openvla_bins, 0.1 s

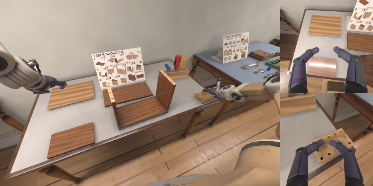R 512 -17 827, 11 -7 99, 99 10 -10, 16, tips 0 -16 146, 0 16 147. L -397 -17 511, -31 15 94, 88 -33 35, 40, tips 0 29 146, 0 -28 146. Base. Head -24 44. Camera 659, 0 -72 -70

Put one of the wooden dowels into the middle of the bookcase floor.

128 129 129 128 128 128 33 128 128 128 128 128 128 128 128 128 128 128 128 82 128 128 128 128 128 128 128 128 128 128 128
